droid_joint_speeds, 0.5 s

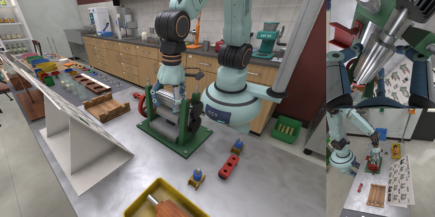R joints 5 6 115 -1 49 -4, 385 -36 147, -1 -2 -100, 100 1 -1, 79, tips 0 -53 147, 38 24 146, -38 24 146. Torso joints 208. Base. Camera 751 278 424, -61 -59 -52, -69 72 -1

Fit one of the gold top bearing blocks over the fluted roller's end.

[0.05, 0.00, 0.00, 0.06, 0.00, -0.08, 0.38, 0.000, 0.007, 0.000, 0.003, -0.001, 0.001, -0.002, 0.001, 0.000, 0.000, 0.000, 0.000, 0.000]
